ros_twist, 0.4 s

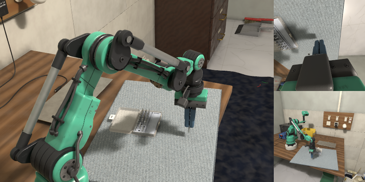R 364 -132 60, -1 0 -100, 16 -99 0, 1. Camera -345 -315 619, 77 36 -54, 40 -92 -4

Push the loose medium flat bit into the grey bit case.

twist: {linear: {x: -0.018, y: 0.176, z: 0.041}, angular: {x: 0.00, y: 0.00, z: 0.00}}
gripper: {position: 0.000}
